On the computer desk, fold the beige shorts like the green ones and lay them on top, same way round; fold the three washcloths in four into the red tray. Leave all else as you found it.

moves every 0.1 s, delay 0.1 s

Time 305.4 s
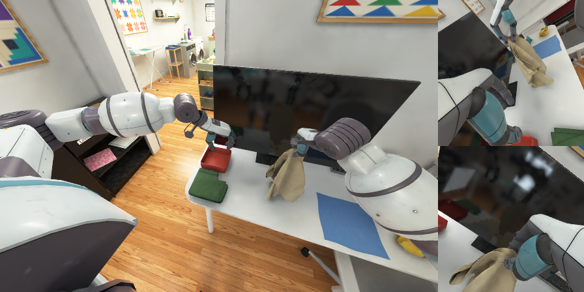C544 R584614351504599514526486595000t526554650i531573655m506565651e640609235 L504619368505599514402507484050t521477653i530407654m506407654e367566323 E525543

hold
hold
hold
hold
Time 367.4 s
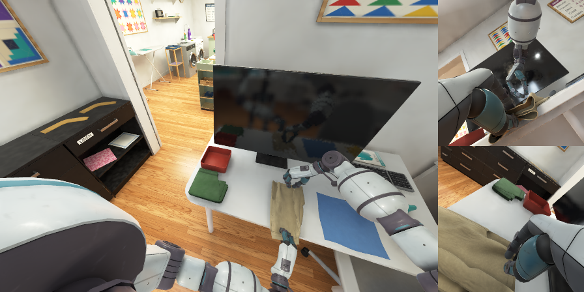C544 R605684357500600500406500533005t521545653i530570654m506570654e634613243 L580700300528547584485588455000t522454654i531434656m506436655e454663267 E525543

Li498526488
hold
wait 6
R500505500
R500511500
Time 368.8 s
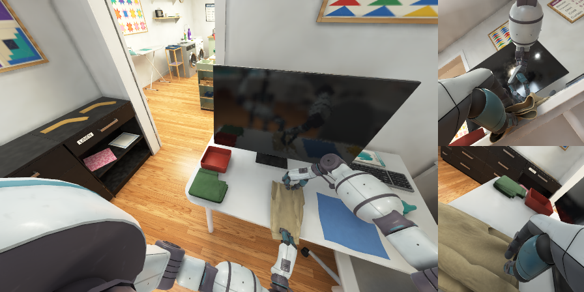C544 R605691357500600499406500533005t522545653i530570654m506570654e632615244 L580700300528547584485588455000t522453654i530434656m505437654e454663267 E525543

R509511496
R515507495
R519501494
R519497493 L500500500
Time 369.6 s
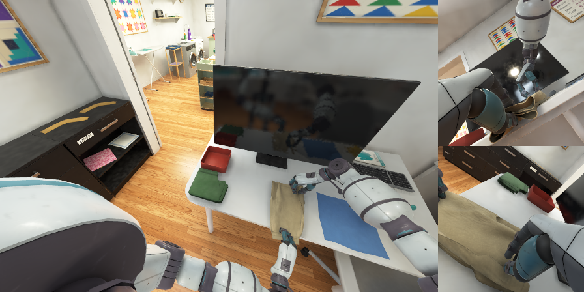C544 R617693353500600500406500533005t522545653i530570654m506570654e635613240 L580700300528547584485588455000t522453654i530434656m505437654e454663267 E525543

R519495494
R519499493
R519504493
R517508494
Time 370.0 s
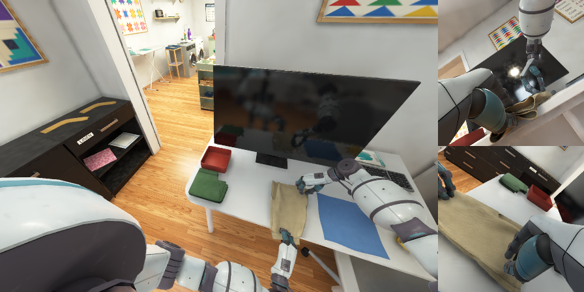C544 R625691350500600500406500533005t522545653i530570654m506570654e637612239 L580700300528547584485588455000t522453654i530434656m505437654e454663267 E525543

R513511496
R509513498e499500503
R505513499
R502511500
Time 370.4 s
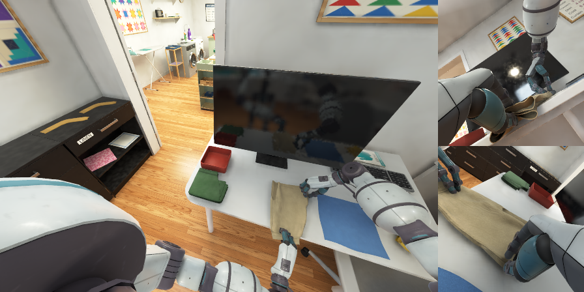C544 R630696348500600499406500533005t522545653i530570654m506570654e636613240 L580700299528547584485588455000t522453654i530434656m505437654e453663267 E525543

R500507500
R500503500
hold
hold
hold
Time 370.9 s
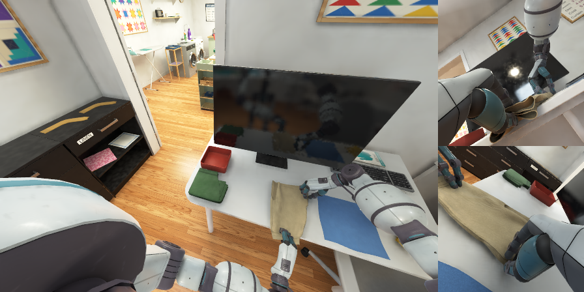C544 R630698348500600500406500533005t522545653i530570654m506570654e635613240 L580700299528547584485588455000t522453654i530434656m505437654e454663267 E525543

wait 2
R501489499t500499500i500501500m500502500
R502478498t500498500i500502500
R505467495500504500500t500496500i500504500m500504500
R507465491500509500500t500498500i500502500m500502500
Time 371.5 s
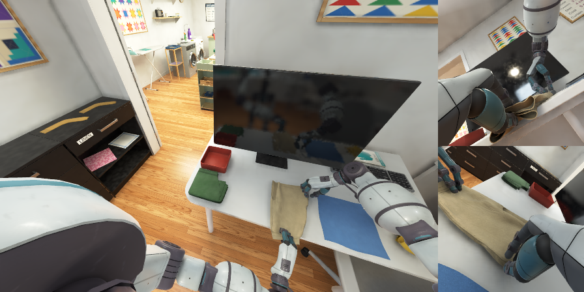C544 R631690347501600500406501535008t521544653i530572654m506573654e639611237 L580700299528547584485588455000t522453654i530434656m505437654e454663267 E525543

R509465486500513501500t500496500i500504500m500504500
R512467483500516501500t500498500i500502500m500502500e522486462
R515470478500517501500t500495500i500504500m500504500
R517472473500517500500t500498500i500502500m500501500
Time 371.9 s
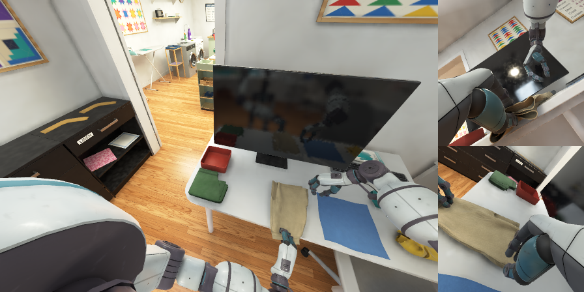C544 R635677341501600499416501554015t521540653i530576654m506576654e648605222 L580700300528547584485588455000t522453654i530434656m505437654e453663267 E525543

R519475468500517501500t500495500i500504500m500504500
R521478464500517501500t500498500i500502500m500502500
R524482460500517501500t500495500i500505500m500505500
R525487458500517500500t500499500i500502500m500502500
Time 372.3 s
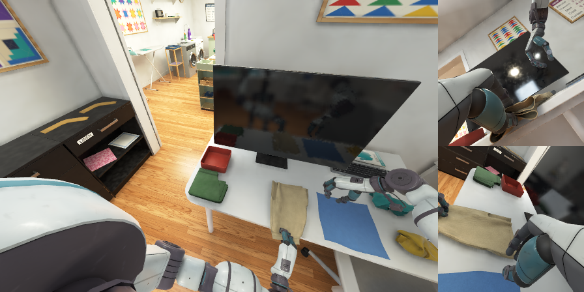C544 R644667327500600499431501573023t521536653i530580654m506580654e655599201 L580700300528547584485588455000t522453654i530434656m505437654e453663267 E525543

R523492463500514500500t500497500i500504500m500504500
R517497471500510500500m500502500
R509500484500505501500
hold
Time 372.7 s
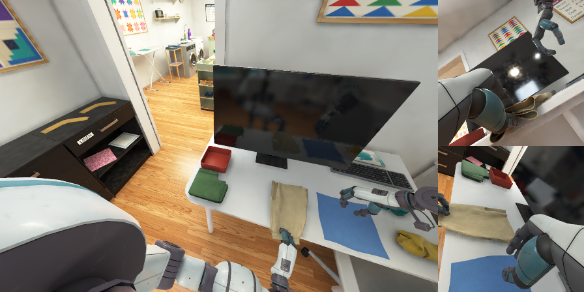C544 R651665315500600500443500582029t521534653i530583654m506583654e657592186 L580700300528547584485588455000t522453654i530434656m505437654e453663268 E525543

hold
hold
hold
L500495501498500501500
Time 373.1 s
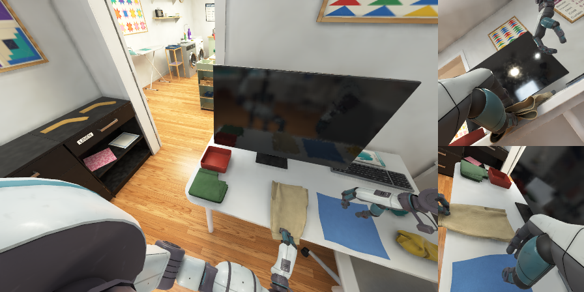C544 R651665315500600500443500582029t521534653i530583654m506583654e657592186 L580700299528547584485588455000t522453654i530434656m505437654e453663267 E525543

L500490501495500501500e495499505
R500500500 L501483502493500502500
L501480502491500503500
L501477502489500504500
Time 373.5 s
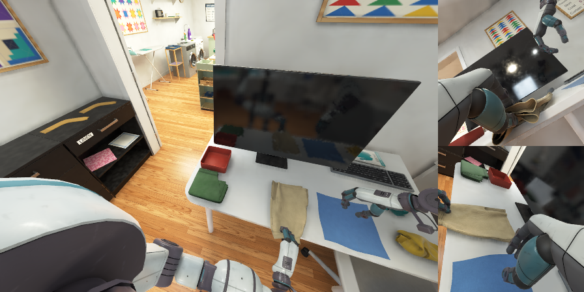C544 R651665315500600500443500582029t521533653i530583654m506583654e657592186 L581694300526555579482583447000t522453654i530434656m505437654e451663269 E525543

L500476502488499503500
L501475501489499503500
L501476501489499503500e498500501
L501476502488500503500e500499502
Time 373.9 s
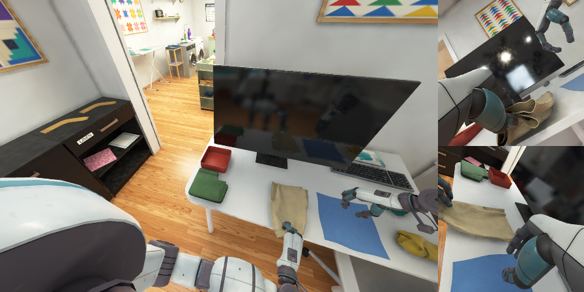C544 R651665315500600500443500582029t521533653i530583654m506583654e657592186 L581685300523569569479572434000t521453654i530434656m505437654e449663268 E525543

L501476503488499503500e502500501
L501478502488499504500
L501480502488499504500
L501480503489499504500
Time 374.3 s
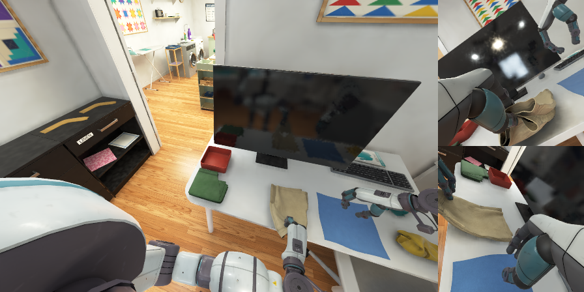C544 R651665314500600499443500582029t521533653i530583654m506583654e657592186 L581677300518581556476559423000t521453654i530434656m505438654e450663268 E525543

L501481504489499504500
L501483504488499504500e511499502
L501483505488499503500
L502484505489500503500
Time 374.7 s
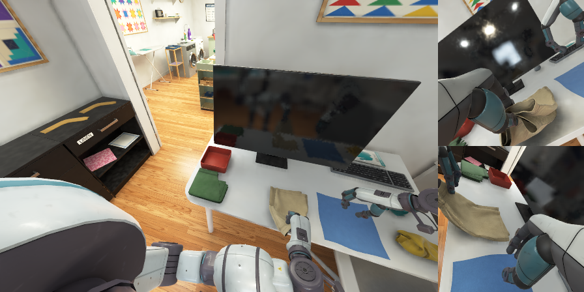C544 R651665315500600500443500582029t521533653i530583654m506583654e657592186 L581670302514590542475544414000t521453654i530434656m505438654e455663268 E525543

L501488504490500503500
L501489504491499503500
L501492503493499502500
L501495502
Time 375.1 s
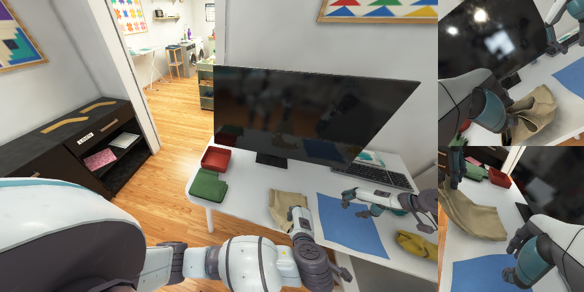C544 R651665315500600500443500582029t521533653i530583654m506583654e657592186 L581666303510595530474532409000t521453654i530434656m505438654e460663268 E525543

L500498501499500501500
L500499500
hold
hold
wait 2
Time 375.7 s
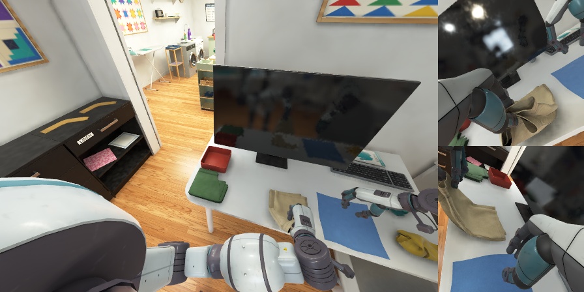C544 R651665315500600499443500582029t521533653i530583654m506583654e657592186 L581665303509595530473531409000t521453654i530434656m505438654e460663268 E525543

L500501501
hold
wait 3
L501497504497500501500
L502495509495500502500
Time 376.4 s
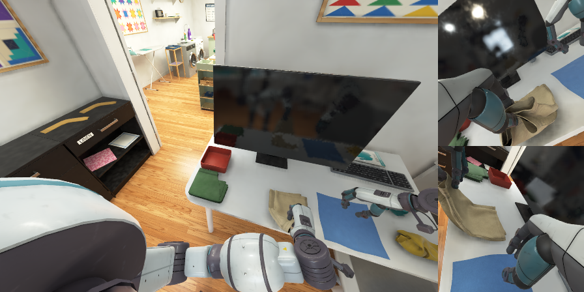C544 R651665315500600499443500582029t521533653i530583654m506583654e657592186 L581666303509595529473531409000t521453654i530434656m505438654e461663268 E525543

L504492514492499502500
L504493518491499503500e517496509
L505493521490499503500e519495511
L506495523489499504500e521494511
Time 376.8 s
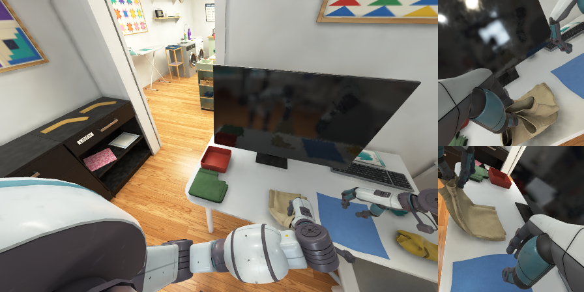C544 R651665315500600500443500582029t521533653i530583654m506583654e657592186 L583663309506598519473520406000t521453654i530434656m505438654e467661271 E525543

L506496524488498504500e522494510
L505497524488498504500
L506499524488499503500
L506500526489499503500
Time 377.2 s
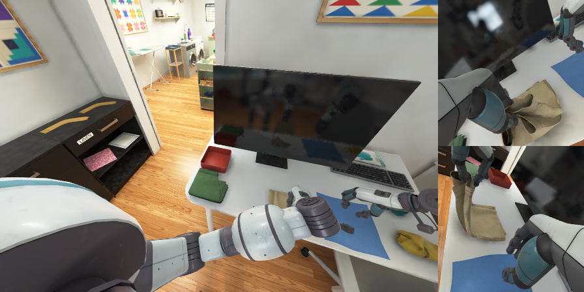C544 R651665314500600499443500582029t521533653i530583654m506583654e657592186 L584662318500600502475502403000t521453654i530434656m505438654e476658275 E525543

L506502527489499504500e516488524
L506505527489500504500e511485533
L506509528489500504500e510485530
L506513528488500504500e509484528
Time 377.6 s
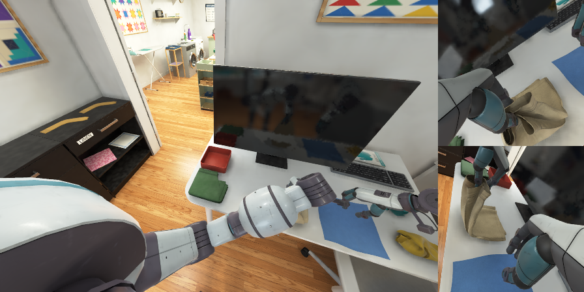C544 R651665315500600500443500582029t521533653i530583654m506583654e657592186 L587663328495599486475485404000t521453654i530434656m505438654e482653286 E525543

L506515528488500503500e506481535
L506515529489500503500e502478542
L506518529489500503500e501475542
L506518529488500503500e503473541
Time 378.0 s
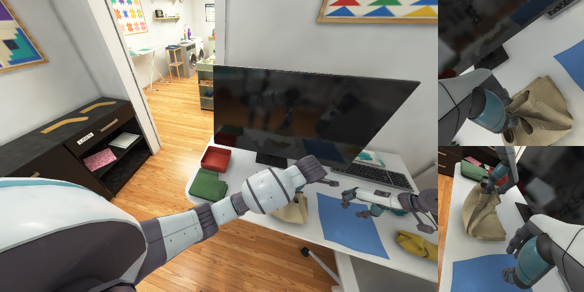C544 R651665314500600499443500582029t521533653i530583654m506583654e657592186 L589670338489595470477468408000t521453654i530434656m505438654e484644301 E525543

L506520529488499503500e504471539
L506524528489499503500e506471536
L506526527489500503500e508470532
L505526527489500503500e514473523
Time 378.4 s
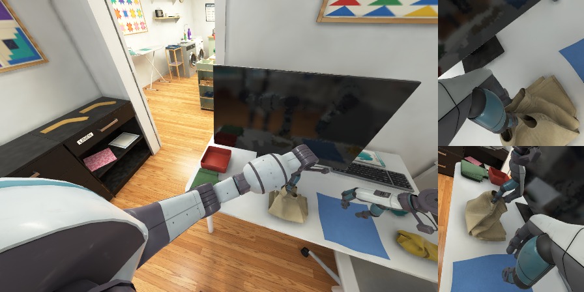C544 R651665314500600499443500582029t521533653i530583654m506583654e657592186 L592678349484588455480452414000t521453654i530434656m505438654e487632316 E525543

L504527523489500503500e520480512
L504525518491499503500
L503521513493500502500
L502515510495500501500
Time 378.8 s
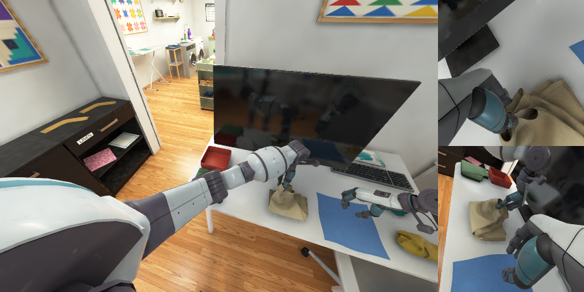C544 R651665314500600499443500582029t521533653i530583654m506583654e657592186 L593688357480579442483439423000t521453654i530434656m505438653e496624319 E525543

L501509505497500500500
hold
hold
hold
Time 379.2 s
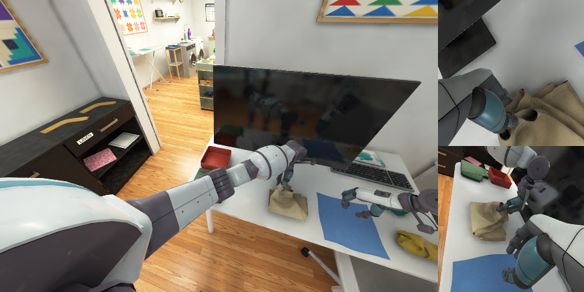C544 R651665314500600499443500582029t521533653i530583654m506583654e657592186 L594691359480576439483436426000t521453654i530434656m505438653e498623319 E525543

hold
hold
L500501500
hold
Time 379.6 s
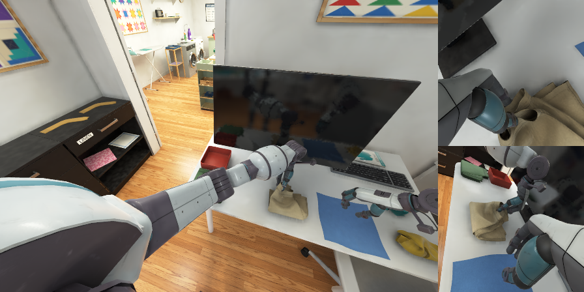C544 R651665315500600499443500582029t521533653i530583654m506583654e657592186 L594691359480577439483436425000t521453654i530434656m505438653e498623319 E525543

hold
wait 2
L501502505499500501500
L502503510498500501500e510486507
L503503512498500501500e512481509
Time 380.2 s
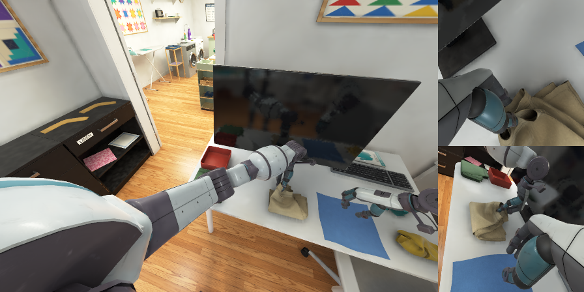C544 R651665314500600499443500582029t521533653i530583654m506583654e657592186 L594692360479576438483435426000t521453654i530434656m505438653e500621320 E525543

L503503512498500500500e511483508
L502502507e508490504
Le502497502
L500499500500500500500
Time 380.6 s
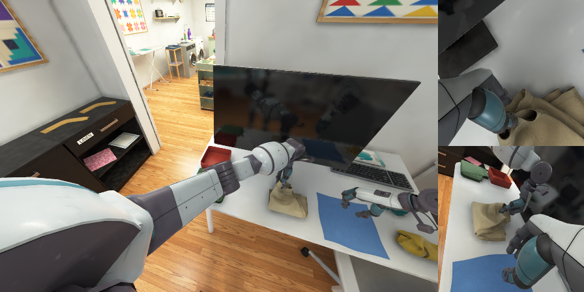C544 R651666315500600499443500582029t521533653i530583654m506583654e657592186 L595693364479574436483433428000t521453654i530434656m505438653e503616322 E525543

hold
hold
hold
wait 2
Lt503473489i499518492m501504497
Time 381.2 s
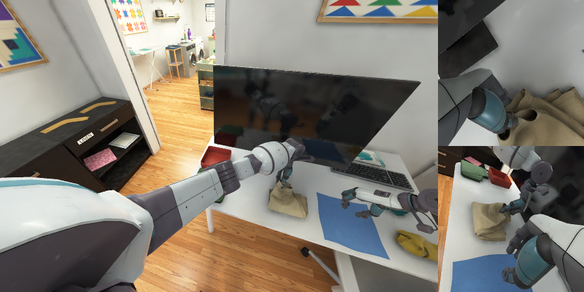C544 R651665315500600499443500582029t521533653i530583654m506583654e657592186 L595693364479574437483433427000t521453654i530434656m505438653e503616322 E525543

Lt501491496i500502498m501496500
Lt500502499i501491500m500490501
Lt500504499i501493499m500491501
Lt500505500m500492501
Lm500497500
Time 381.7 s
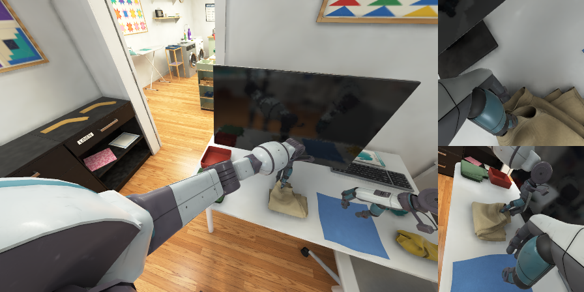C544 R651665315500600499443500582029t521533653i530583654m506583654e657592186 L595693364479574436483433427007t521455653i530427655m506428654e503616322 E525543

Lt500501501i500501500m500499500
Lt500503500i500498500m500498500
Lt500503500
L500499500e497499504
Lm500499500e497498504
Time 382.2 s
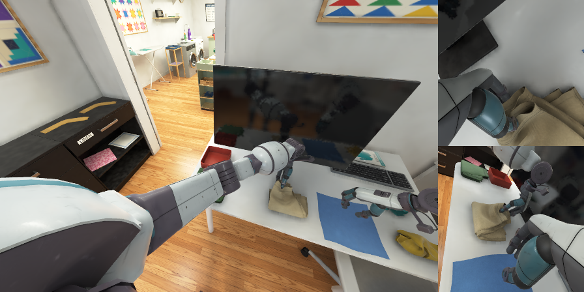C544 R651665315500600499443500582029t521533653i530583654m506583654e657592186 L595693364479574436483433428014t521459653i530425655m506425655e503616323 E525543

Lt500502500i500498500m500498500
L501498501t500504500i500496500m500496500
L502499502t500502500i500498500m500498500e501494504
L502499503t500505500i500496500m500496500e501492506
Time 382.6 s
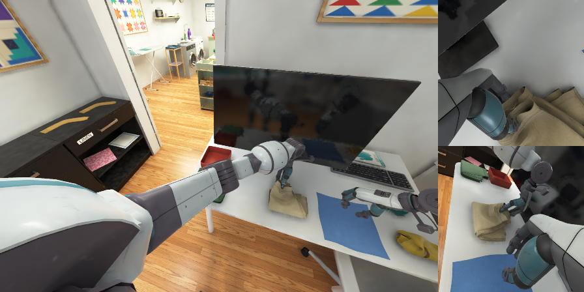C544 R651665315500600500443500582029t521533653i530583654m506583654e657592186 L595692364479574436483433428020t521462653i530422655m506422655e503615323 E525543

L502499504m500497500e502492506
L501499503e501495502
hold
hold
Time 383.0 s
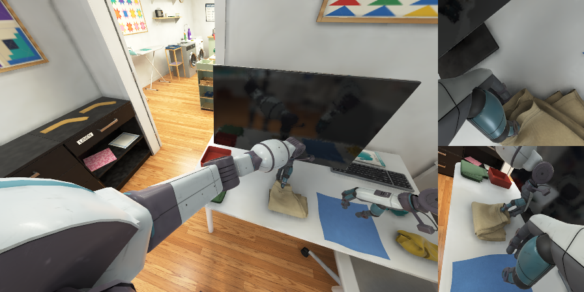C544 R651665315500600499443500582029t521533653i530583654m506583654e657592186 L595692365479574436483433428027t521466653i530419655m506419655e503612325 E525543

hold
R500500500
hold
L501500503t501501500i500499500m500499500
L503502512e512486503
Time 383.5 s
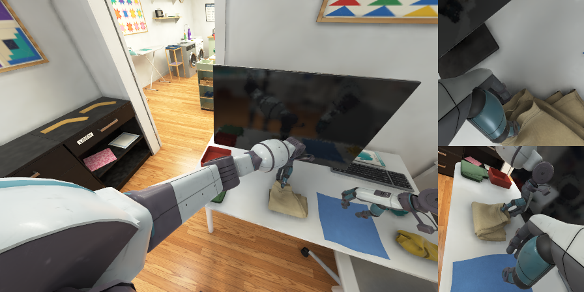C544 R651665315500600499443500582029t521533653i530583654m506583654e657592186 L595692365479574436483433428027t521466653i530418655m506418655e504612325 E525543

L505502520501500500500t500502500i500498500m500498500e518477505
L504498525504500498500m500498500e510479508
L503491523508501496500t500502500i500498500m500498500e492489512
L500480520512502495500t500503500i500498500m500498500e471499518
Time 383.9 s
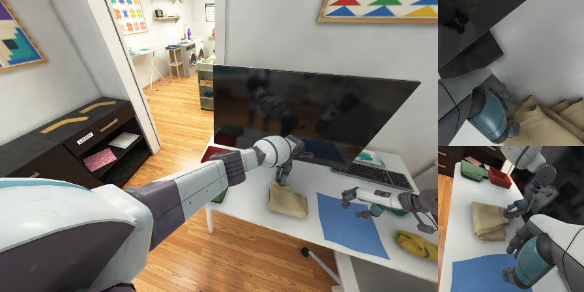C544 R651665315500600499443500582029t521533653i530583654m506583654e657592186 L597692373479576439482436426031t521467653i530417655m506416655e507604328 E525543

L498473514514502494500i500498500m500498500e459505520
L493472507514503493500t500503500i500497500m500497500
L490473503513505493500
L486476499513506493500t500503500i500497500m500497500
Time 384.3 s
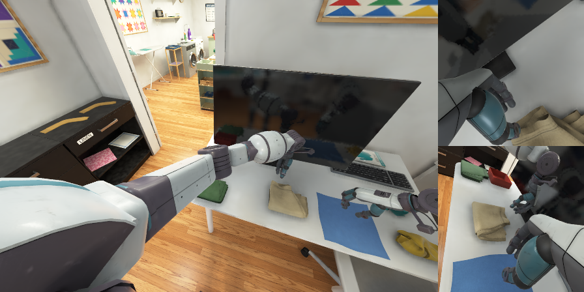C544 R651665315500600500443500582029t521533653i530583654m506583654e657592186 L596682379484588456474453416036t521470653i530414655m506414655e490607335 E525543

L483477496513507494500
L478477493512507494500t500503501i500498500m500498500
L475477490512507494500i500498500m500498500
L471480487512506494500t500503500i500497500m500497500
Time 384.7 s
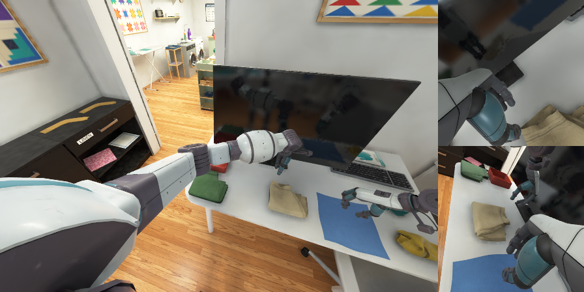C544 R651665315500600500443500582029t521533653i530583654m506583654e657592186 L589673378489596474463472411042t521473653i530411655m506411655e469610340 E525543

L469480484512506494500t500501500i500498500m500498500e446502505
L467482481511506494500t500502500i500498500m500498500e446500503
L468483481510506495500
L472488482508505496500t500502500i500498500m500498500
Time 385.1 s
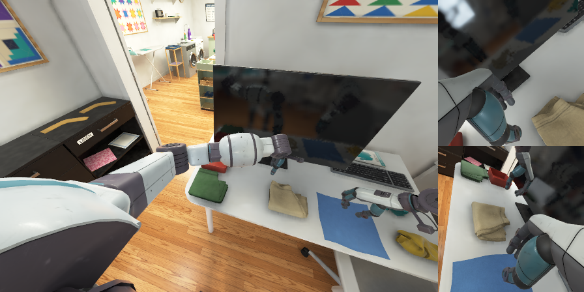C544 R651665315500600500443500582029t521533653i530583654m506583654e657592186 L577665372496600493454492412047t521476653i530408655m506408655e448610341 E525543

L478492485506504497500
L488496492
hold
hold
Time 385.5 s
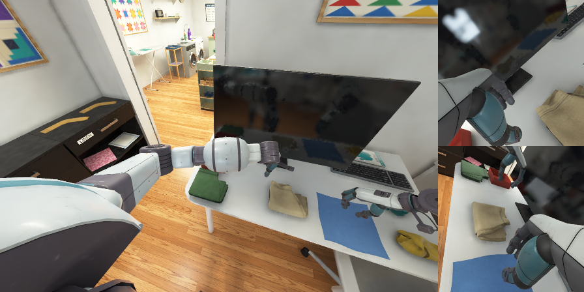C544 R651665315500600500443500582029t521533653i530583654m506583654e658592186 L570662368500600500449500414050t521477653i530407655m506407655e440611340 E525543

Lt501500500
hold
L501500498t501501500
L506503493500499500500t500501500
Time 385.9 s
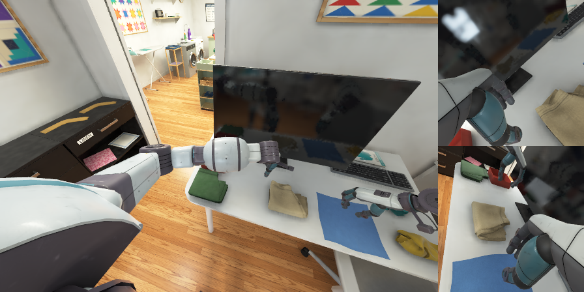C544 R651665315500600499443500582029t521533653i530583654m506583654e657592186 L569662368500600500449500414050t521477653i530407655m506407655e440611340 E525543

L512507487500497500500t500502500i499498500m500498500
L518511482500496500500
L521513478500495500500e524512494
L523516476501495500500t500502500i500498500m500499500e526513492
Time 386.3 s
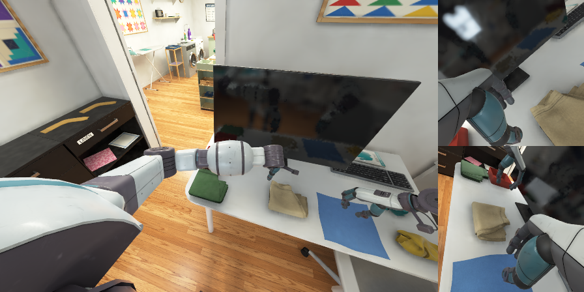C544 R651665315500600499443500582029t521533653i530583654m506583654e657592186 L575665362500600499453499412053t521479653i529405655m506405655e447615338 E525543

L522519476501495500500m500499500e527515490
L522521476500495500500t500503500i500498500m500498500e527516487
L520523477500495500500t500502500e526516486
L520524477501495500500t500502500i500498500m500498500e525516485
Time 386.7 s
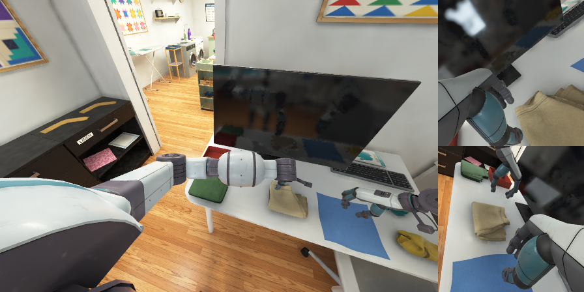C544 R651665315500600499443500582029t521533653i530583654m506583654e657592186 L584673352500600499460499408057t521481653i530403655m506403655e458621333 E525543

L519526478501494500500e524516484
L518528478500494500500
L516528481500495500500
L510530486500496500500
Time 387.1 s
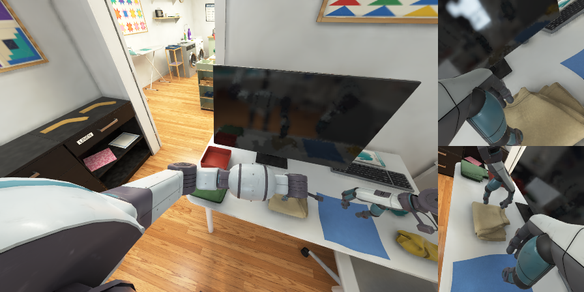C544 R651665315500600499443500582029t521533653i530583654m506583654e657592186 L591683343500600500467500406060t521482653i530402655m506402655e467628326 E525543

L505529493
L501525499e502506493
L500520500e500503496
L500510501
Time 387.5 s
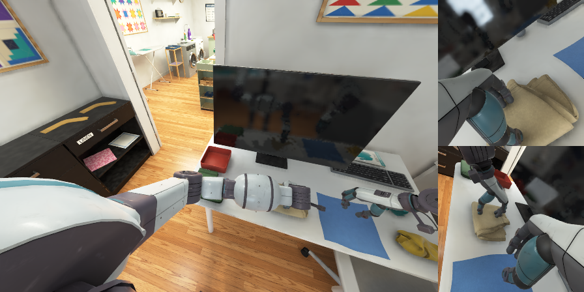C544 R651665315500600500443500582029t521533653i530583654m506583654e657592186 L593695341499600500470500405060t521482653i530402655m506402655e469631322 E525543

hold
L500501500
hold
hold
hold
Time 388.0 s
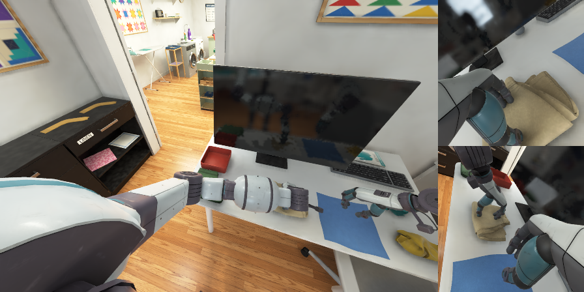C544 R651665315500600499443500582029t521533653i530583654m506583654e657592186 L594696341500600500470500405060t521482653i530402655m506402655e470632322 E525543

L500502500t501501500i501500500
L500503499m501499500
L499503497m501499500
L498502495m501499500
L497502491m500500499
